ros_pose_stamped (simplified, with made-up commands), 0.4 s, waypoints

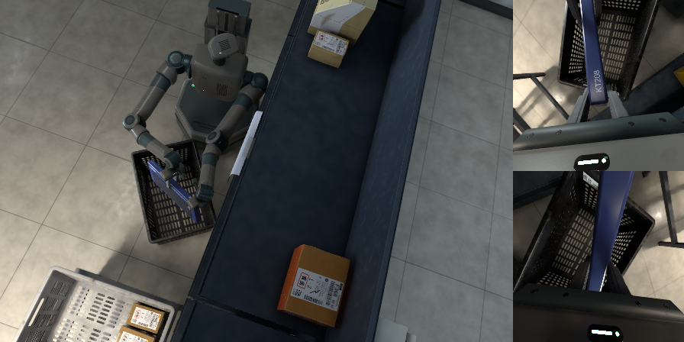R 709 -92 477, 21 -2 -98, 77 -61 18, 37. L 817 67 556, 5 -23 -97, -77 61 -18, 37. Camera 1324 258 2612, -36 4 -93, -22 97 13
right_pose: {position: {x: 0.7088, y: -0.0922, z: 0.4773}, orientation: {x: 0.894, y: 0.435, z: 0.092, w: 0.057}}
right_gripper: {position: 0.0366}
left_pose: {position: {x: 0.8167, y: 0.0667, z: 0.5558}, orientation: {x: 0.425, y: -0.898, z: 0.114, w: 0.027}}
left_gripper: {position: 0.0366}

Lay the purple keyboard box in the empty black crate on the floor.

right_pose: {position: {x: 0.7099, y: -0.0915, z: 0.3842}, orientation: {x: 0.894, y: 0.434, z: 0.099, w: 0.054}}
right_gripper: {position: 0.0332}
left_pose: {position: {x: 0.8159, y: 0.0660, z: 0.4610}, orientation: {x: 0.421, y: -0.899, z: 0.114, w: 0.035}}
left_gripper: {position: 0.0331}
